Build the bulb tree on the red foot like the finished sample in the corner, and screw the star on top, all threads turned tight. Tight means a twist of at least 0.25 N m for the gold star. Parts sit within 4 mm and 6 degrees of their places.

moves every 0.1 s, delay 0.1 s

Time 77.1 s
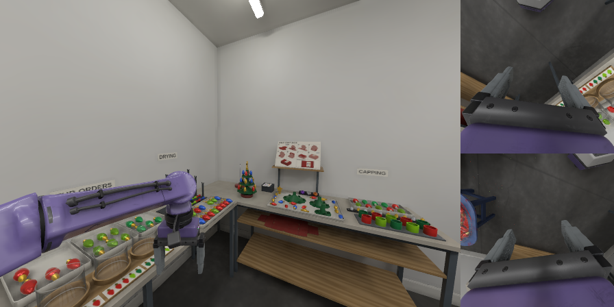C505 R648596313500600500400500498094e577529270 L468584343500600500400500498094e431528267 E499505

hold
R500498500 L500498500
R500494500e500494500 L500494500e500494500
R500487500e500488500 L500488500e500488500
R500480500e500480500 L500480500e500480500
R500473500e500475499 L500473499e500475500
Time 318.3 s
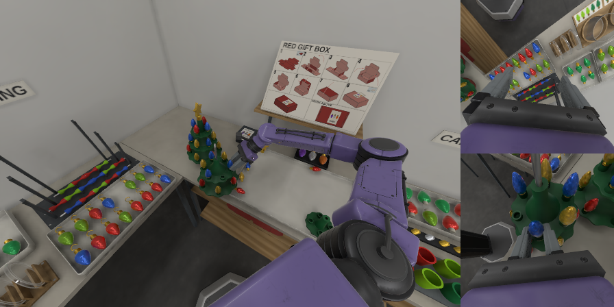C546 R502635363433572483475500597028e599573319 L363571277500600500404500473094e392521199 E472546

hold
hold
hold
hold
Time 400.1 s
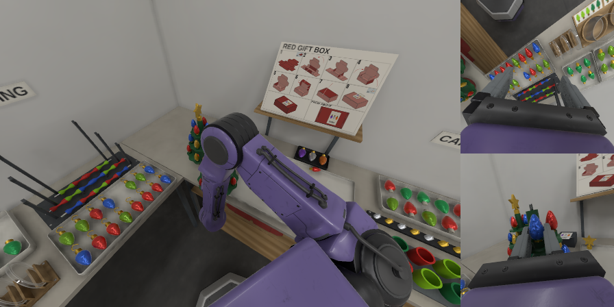C546 R487615356502474597600501498028e501547307 L363572277501600500404501473094e392522199 E472546

hold
R500500500
hold
Re504500505
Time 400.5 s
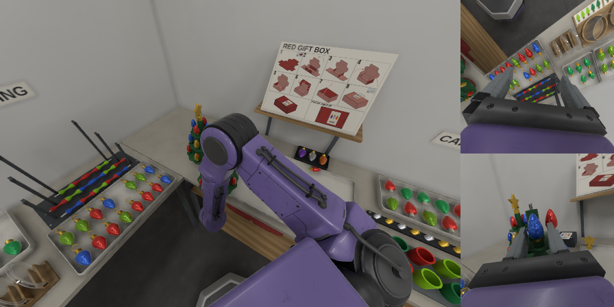C546 R487615356502474597600501498040e501547307 L363572277501600500404501473094e392522199 E472546

Re509502511
R500500500500500500506e513503516
R501498495e508500509
R501495487e499496497
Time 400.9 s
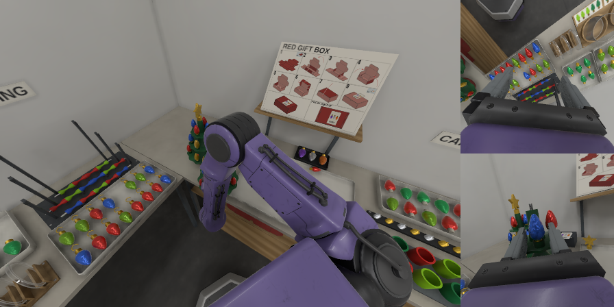C546 R487615356502474597600501498046e503547309 L363571277501600500404501473094e392522199 E472546

R508489474499505499500e491487482
R520483463498512498500e489480475
R536481463497522497500e494476477
R553482473495531497500e502476485
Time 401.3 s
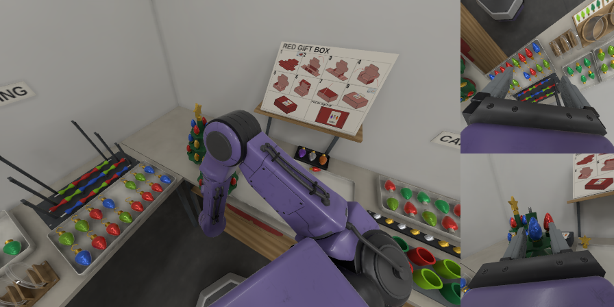C546 R489613350506475597600500494046e502544306 L363571277501600500404500473094e392522199 E472546

R565487486493537497500e512479497
R572491495492540497500e521481509
R575495499491540498500
R577497500490541500500
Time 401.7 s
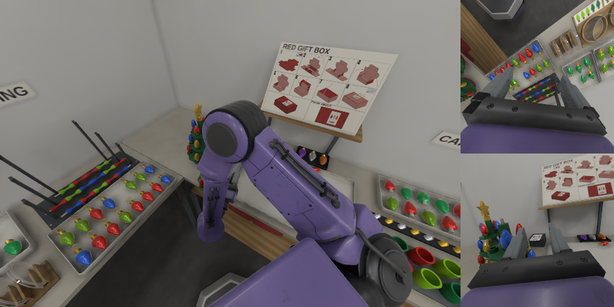C546 R509608344541481589590494457046e506536306 L363572277501600500404501473094e392522199 E472546

R578499500489540502500e538485523
R578501499489540503500e544486525
R577503498489539505500e552487527
R577504498489539508500
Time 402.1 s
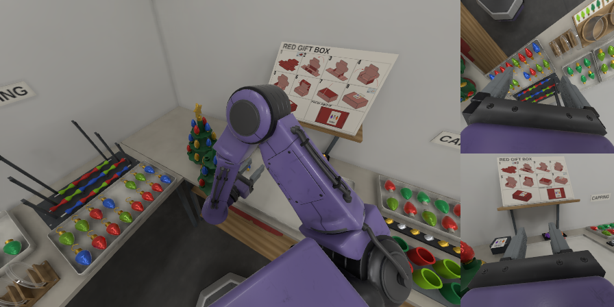C546 R532607344574490567566489426046e519532313 L363572277501600500404501473094e392522199 E472546

R577506498489538511500
R577508499490537513500e583493524
R577510501491534516500e593498519
R577513504493532518500e602503512
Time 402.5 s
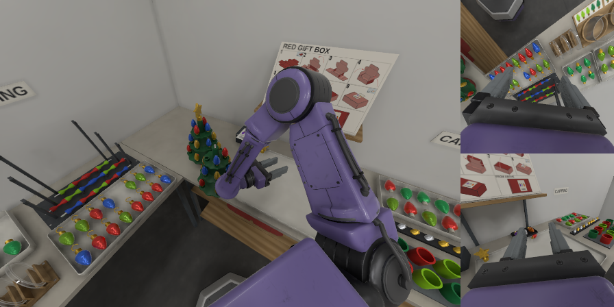C546 R553608343593503537537485408046e536530319 L363571277501600500404501473094e392522199 E472546

R577517509495528520500e608510502
R577520514498525521500e611520492
R576525522501520522500e610531483
R574529530504515521500e605543476
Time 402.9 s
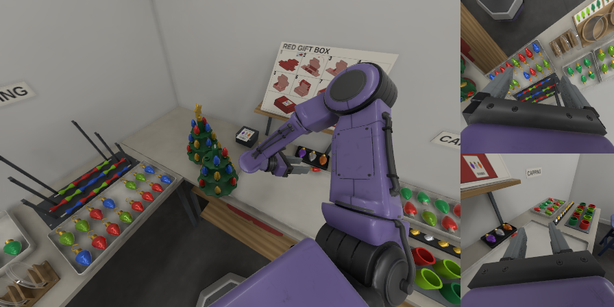C546 R576613346597524505509484402046e567532321 L363572277501600500404501473094e392522199 E472546

R571534537506509519500e594556473
R568539543508504516500e582569471
R563544548508500513500
R559549550509498510500
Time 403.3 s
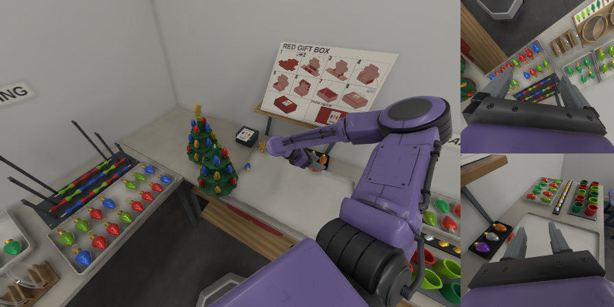C546 R598622356589544494499489401046e598546314 L363571277501600500404501473094e392522199 E472546

R554555550508497507500
R549560550507497504500
R541562547505496503500
R531560544
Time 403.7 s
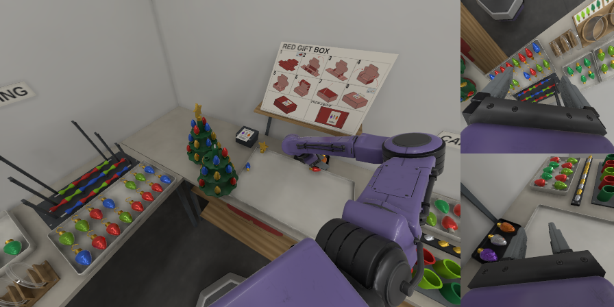C546 R617641372585553498499497400046e603564315 L363571277500600500404500473094e392522199 E472546

R520553537
R512543529
R506530520502497501500
R502519513
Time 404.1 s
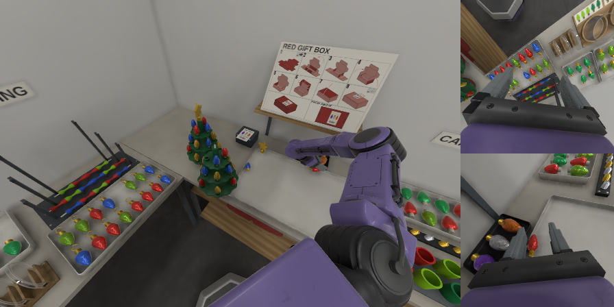C546 R625657382584554500501498400046e592569324 L363572277501600500404500473094e392522199 E472546

R500510507
hold
hold
hold
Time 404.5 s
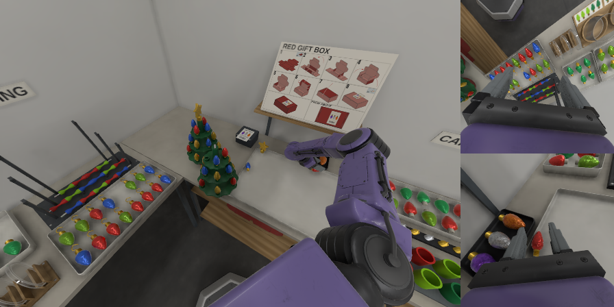C546 R626660384584554502503500400046e591570325 L363572277501600500404501473094e392522199 E472546

R499500501
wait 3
R498505504500497500500
R496509506500494500500
R496513506e496508503
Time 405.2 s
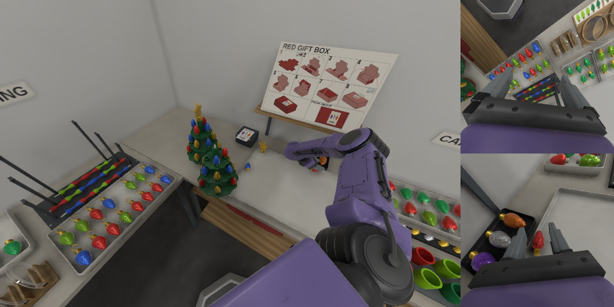C546 R625661385584555504504500400046e590571326 L363572277501600500404501473094e392522199 E472546

R497514503
R498511498
R498507493
R497503488
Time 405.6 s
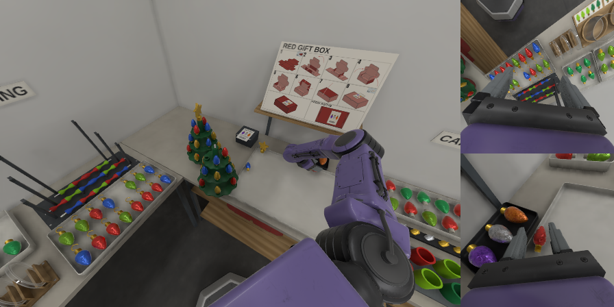C546 R624664386584554507508500400046e589572326 L363571277501600500404501473094e392522199 E472546

R497501484
R497500483
R497500484
R498501487
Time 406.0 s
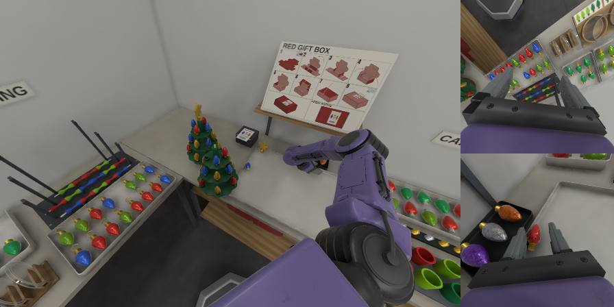C546 R623665382583555507508500400046e591571325 L363571277501600500404501473094e392522199 E472546

R499501490
R500503495
R500505499
R501509500
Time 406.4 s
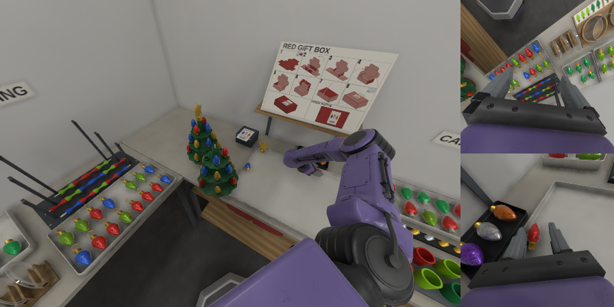C546 R623665379584555507509500400046e593570324 L363571277501600500404501473094e392522199 E472546

R501512500
R501513499
R502512498499500500495
hold
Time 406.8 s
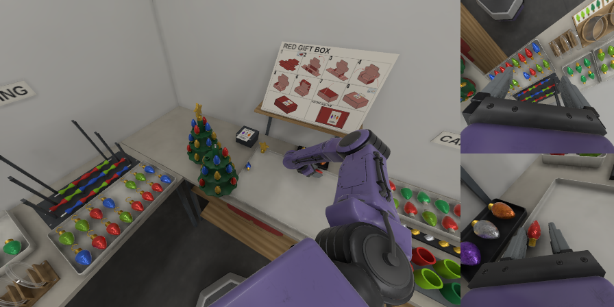C546 R623668378584554507508500400043e590572325 L363571277501600500404501473094e392522199 E472546

R500502500500500500495
hold
R499500500500500500495
hold
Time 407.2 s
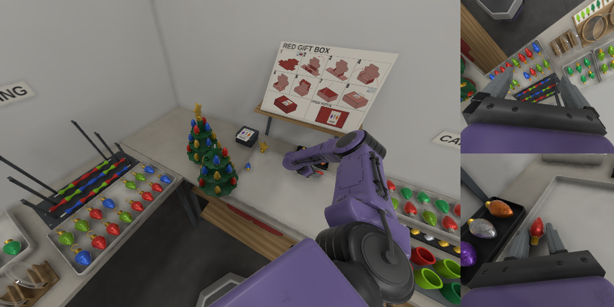C546 R623669379584554507509500400036e590572326 L363571277501600500404501473094e393522199 E472546

R500500500500500500495
hold
R500500500500500500495
hold
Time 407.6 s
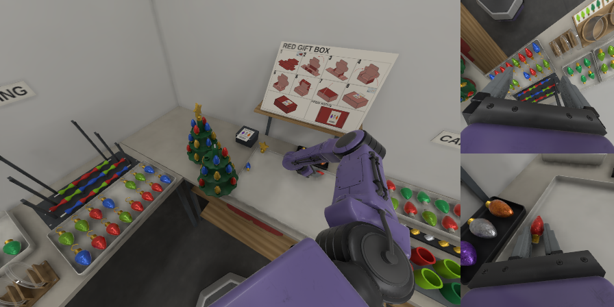C546 R623669379584554507509500400026e590572326 L363571277501600500404501473094e392522199 E472546

R500500500500500500495
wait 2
R497493498500499501500
R491487496500497501500e514490491
R474482488500493501500e519485487
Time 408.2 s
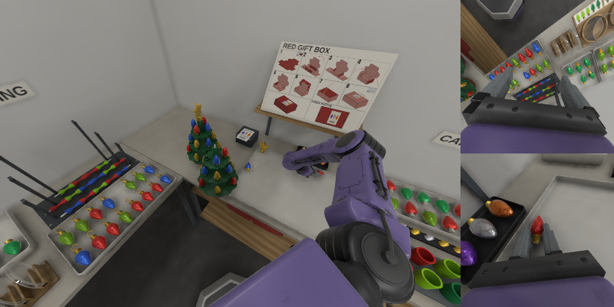C546 R623669379584554507509500400026e590572326 L363571277501600500404501473094e392522199 E472546

R455482480500489501500e518483487
R439485473500485501500e513484490
R429490469500482501500
R425495468500481501500
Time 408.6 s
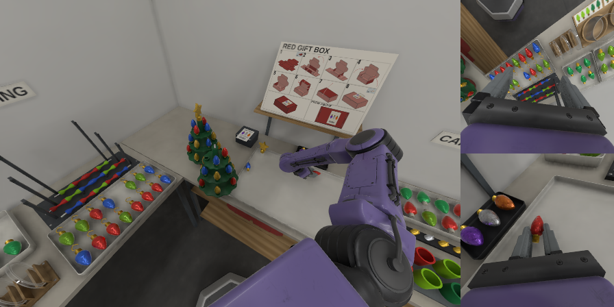C546 R612664374582556515518500402026e595568322 L363571277500600500404500473094e392522199 E472546

R424499467500480500500e476489514
R429502469500482499500e470494518
R437506471500484498500e464501520
R451510477500487498500e464504519
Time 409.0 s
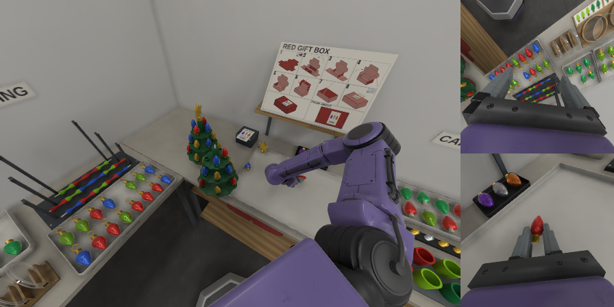C546 R589663365577556531538501407026e591564325 L363572277501600500404501473094e392522199 E472546

R465513484500491499500e470508515
R480512490e479506510
R490510495e487506506
R497508498e493506503
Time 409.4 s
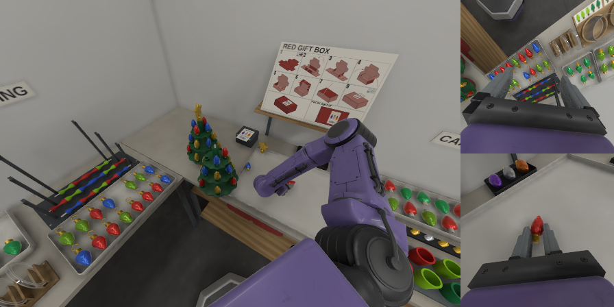C546 R576667359574554540548500412026e580566330 L363571277501600500404501473094e392522199 E472546

R499507499
R500506500
R500505500
R500504500
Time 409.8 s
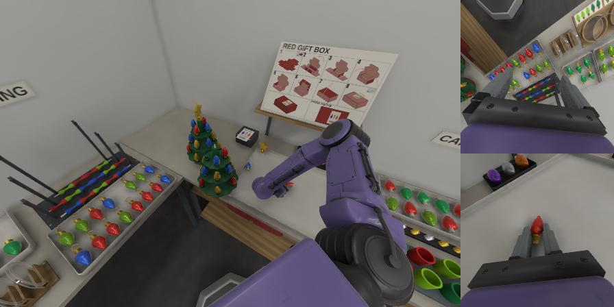C546 R576669358573555541548500412026e579567331 L363571277501600500404501473094e392522199 E472546

R500502500500499500520
R500501500
hold
R500500500500500500500
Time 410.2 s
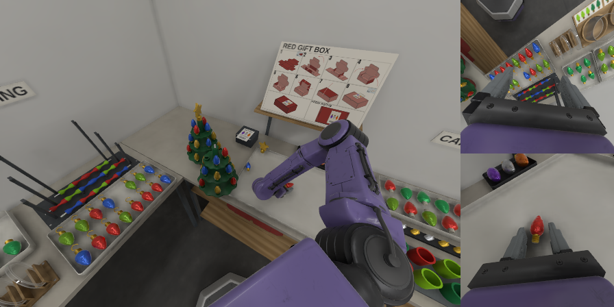C546 R576669358573555541549500413046e579567331 L363571277501600500404501473094e392522199 E472546

R500499500
R500494500
R500488500
R500481499
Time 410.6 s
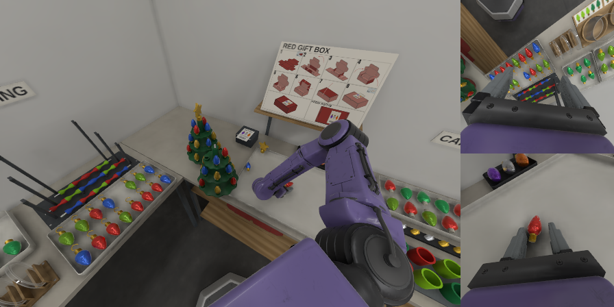C546 R576669358573555541549500413046e579567331 L363571277501600500404501473094e392522199 E472546

R500476500
R500475500e515486492
R500478500
R501484499
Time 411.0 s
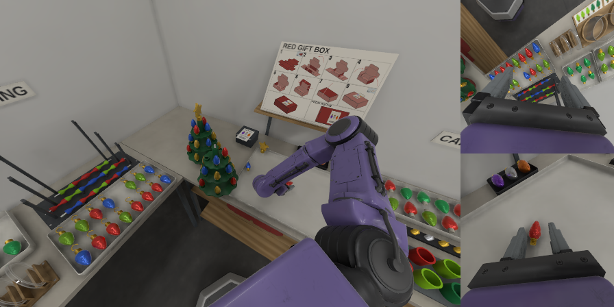C546 R576662358573555541549500413046e583562328 L363571277501600500404501473094e392522199 E472546

R501489500
hold
hold
hold
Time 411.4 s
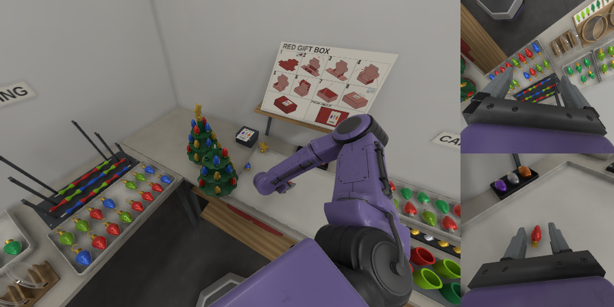C546 R576659358573555541549500413046e585561327 L363572277501600500404501473094e392522199 E472546

hold
R500495500500501502495
R500491500500503506500
R500489500500507514500
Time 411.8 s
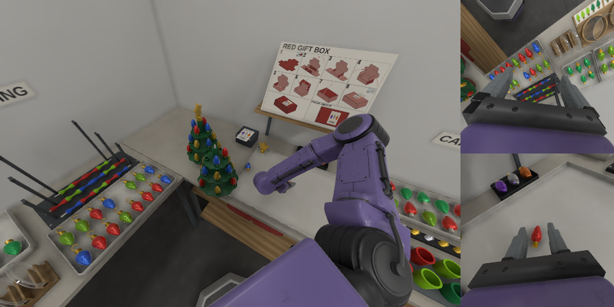C546 R576657358572556540548501412041e587560326 L363572277501600500404501473094e392522199 E472546

R499489499500509523500e554503464
R499492499499510527500e566516452
R499495499499508528500e569535442
R496498500499506526500e564566431
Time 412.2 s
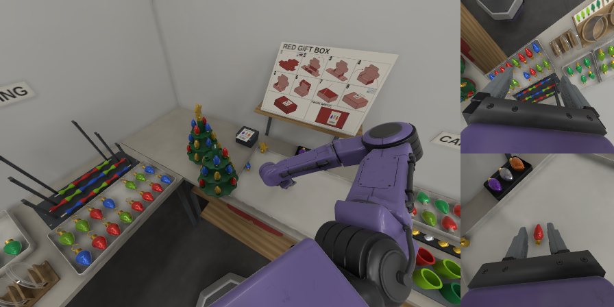C546 R576654358560573533538511408041e604563314 L363572277501600500404501473094e392522199 E472546

R494500500499504524500e551588428
R493501499499502523500e534588431
R495501499498501525500e519579432
R499499500497500529500e510567431
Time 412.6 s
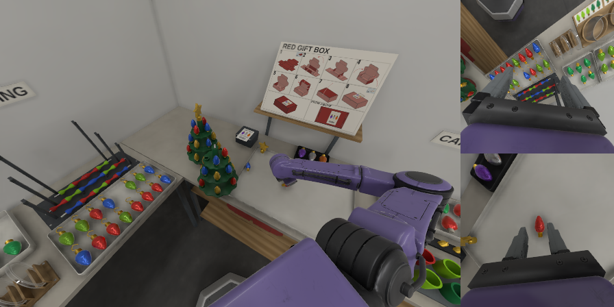C546 R574654358540587530531518407041e617588293 L363571277501600500404501473094e392522199 E472546

R501499500496499534500
R501499500494496537500
R500500500492494539500e493537455
R499500501490493539500
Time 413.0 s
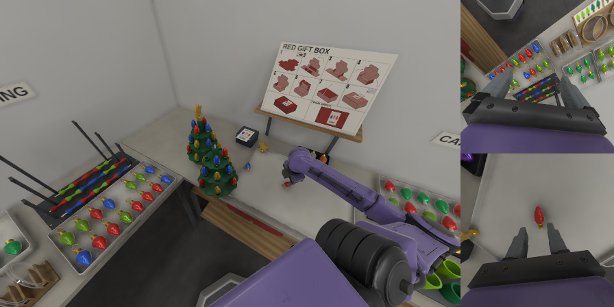C546 R574655358505597524526522406041e618603275 L363572277501600500404501473094e392522199 E472546

R498501501488492538500e492521486
R498501501485492537500
R497502501483492536500e495505513
R498503501480494535500
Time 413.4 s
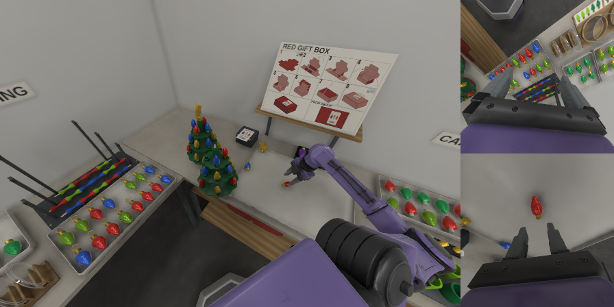C546 R573655358465593509525518405041e616608273 L363571277501600500404501473094e392522199 E472546

R499504503479496533500e496495531
R500506504479498529500e495493535
R501508506482499523500e494493534
R503511507487500515500e495491529
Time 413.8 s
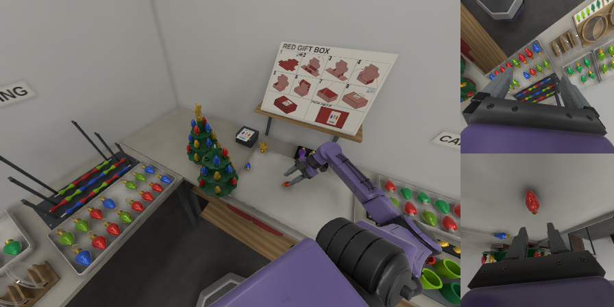C546 R573657359440579490525507403041e615607280 L363572277501600500404501473094e392522199 E472546

R504511506492501509500e497491522
R504509505e500491514
hold
hold
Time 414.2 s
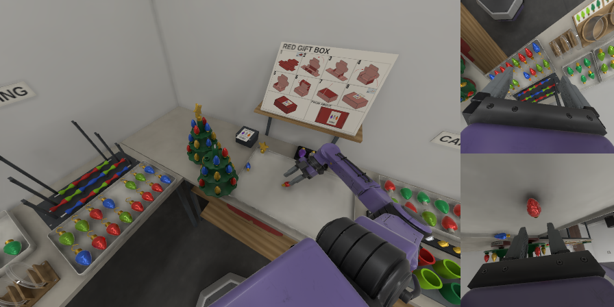C546 R574660361431571483524500403041e614604288 L363572277501600500404501473094e392522199 E472546

hold
R500501500
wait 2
R501506499499499500500e500496504
R502512499e500494506
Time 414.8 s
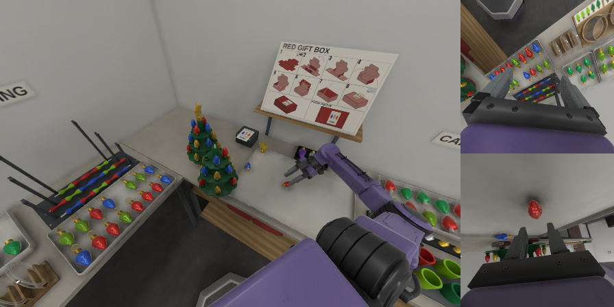C546 R574661361431571483524500403041e614603288 L363571277501600500404501473094e392522199 E472546

R502519499e498497507
R501522499
R501521500
R500517500
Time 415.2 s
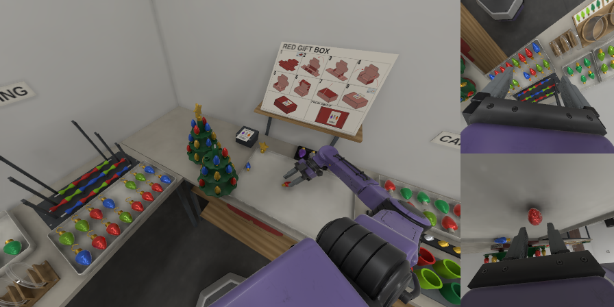C546 R574665360431571482525499403041e614603290 L363572277501600500404500473094e392522199 E472546

R500512500
R500509500500500499495
R500505500
hold
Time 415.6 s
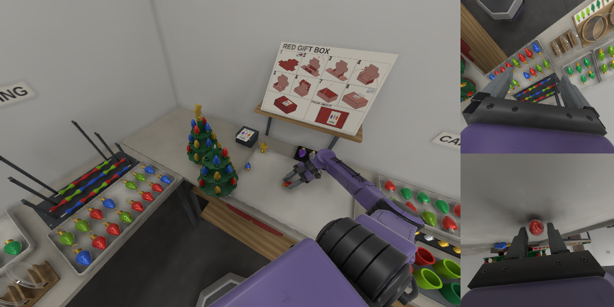C546 R574670360432571482525499403035e612605291 L363572277501600500404501473094e392522199 E472546

R500501500500500500495
hold
R500500500500500500495
hold
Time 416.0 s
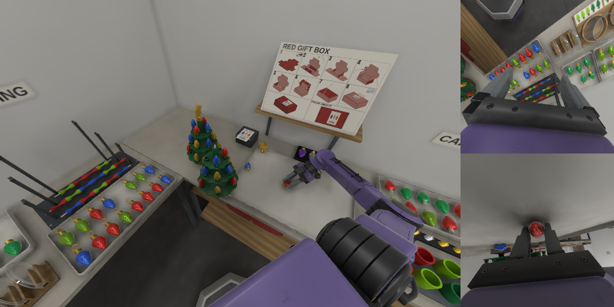C546 R574671360432571482525499403031e612605291 L363572277501600500404501473094e392522199 E472546

R500500500500500500495
hold
hold
R500498499
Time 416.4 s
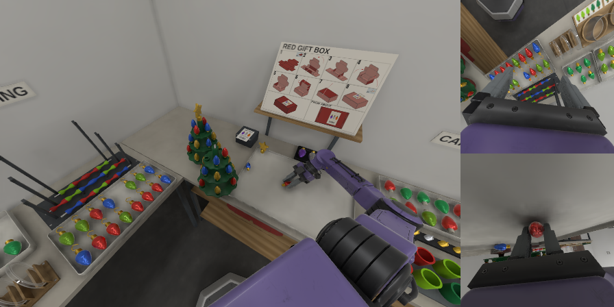C546 R574671360432571482525499403028e612605291 L363572277501600500404501473094e392522199 E472546

R498492496
R495482491
R489465481e517486476
R483448473e519486466
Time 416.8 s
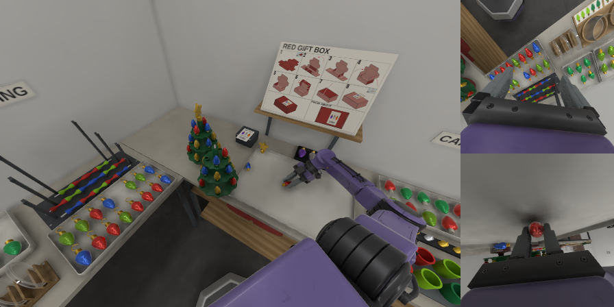C546 R574669359432571482525499403028e613603290 L363572277501600500404500473094e392522199 E472546

R478434466501500500500e519487459
R476425462501499499500e516489458
R474422462501499498500e513489462
R472421463502499497500e510488469
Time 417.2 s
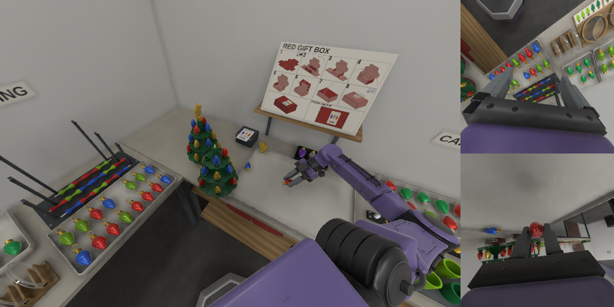C546 R568651351432571483524500403028e619600278 L363571277501600500404501473094e392522199 E472546

R468422465503498496500e507488479
R465423467504498495500
R461425471506497492500
R457427475508497490500
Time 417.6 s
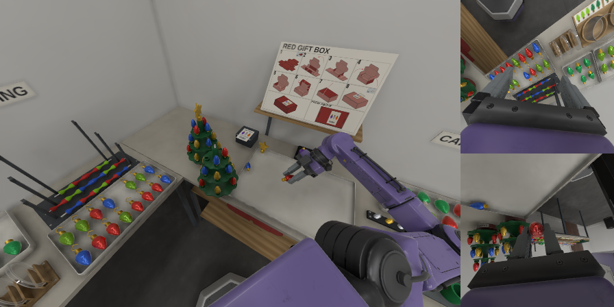C546 R559628341435575485525503403028e621596270 L363571277501600500404500473094e392522199 E472546

R452430481510497487500
R448434487512496484500
R444439494514495481500
R441444500516494479500
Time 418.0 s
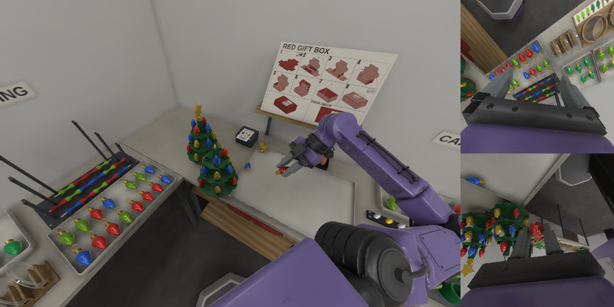C546 R543604334448585492530509405028e622585282 L363572277500600500404500473094e392522199 E472546

R438452506517494477500
R437458511519493474500
R436466517519493472500
R435472521519492471500
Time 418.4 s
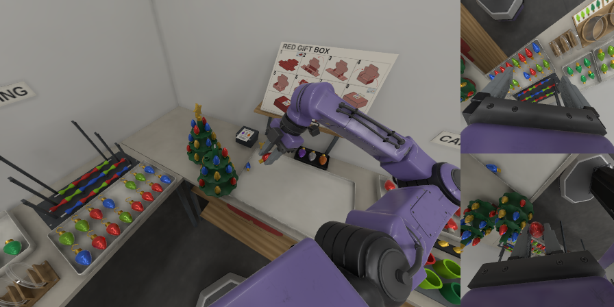C546 R525589336472596505540516410028e610564307 L363571277500600500404500473094e392522199 E472546

R435479525519492470500
R436486528518491469500
R437494531518491468500
R439501534517491467500
